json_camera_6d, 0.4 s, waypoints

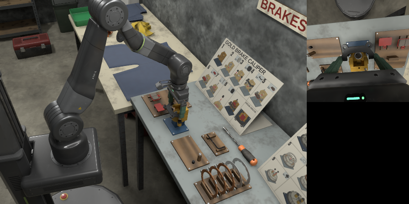R 102 25 1268, -2 75 66, -39 -61 69, 99. Base. Camera 970, 2 -75 -66
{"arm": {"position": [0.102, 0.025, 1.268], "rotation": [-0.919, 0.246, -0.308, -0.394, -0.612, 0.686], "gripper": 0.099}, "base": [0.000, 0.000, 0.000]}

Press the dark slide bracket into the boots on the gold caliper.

{"arm": {"position": [0.103, 0.034, 1.278], "rotation": [-0.919, 0.246, -0.309, -0.394, -0.612, 0.686], "gripper": 0.089}, "base": [0.000, 0.000, 0.000]}
